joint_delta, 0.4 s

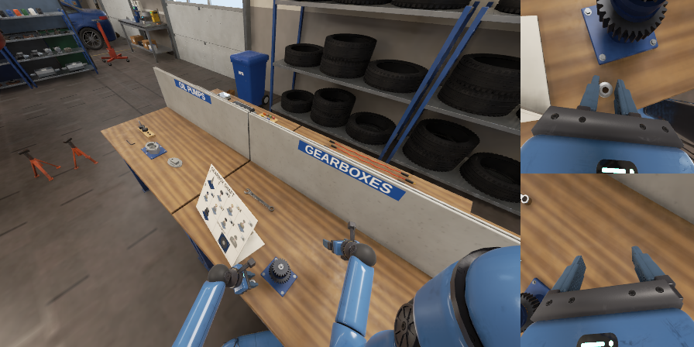R joints 37 -12 107 18 -64 147, 432 -403 127, 57 -8 -82, -14 -99 0, 85. L joints -25 -8 88 28 -64 116, 365 -21 36, 9 -51 -85, -98 -18 0, 30. Torso joints 839. Base. Camera 110 -13 947, 69 -11 -71, -16 -99 0

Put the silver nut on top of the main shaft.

L499507468505523487500 B500500500
